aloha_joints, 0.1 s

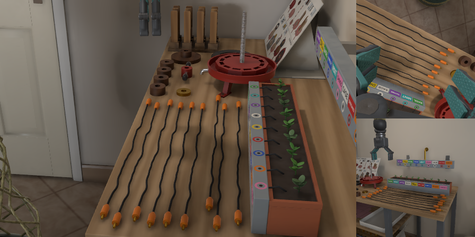R joints 150 -1 22 115 -17 -37 33, 636 -36 293, 0 0 -100, 0 100 0, 112. Torso joints 708. Base. Camera 651 -1251 642, 4 89 -45, 100 -5 0
[2.611, -0.014, 0.380, 2.011, -0.296, -0.649, 0.576, 1.00, 0.708, 0.000, 0.000, 0.000]

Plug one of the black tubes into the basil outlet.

[2.616, -0.013, 0.381, 2.016, -0.296, -0.647, 0.577, 1.00, 0.708, 0.040, 0.001, 0.051]
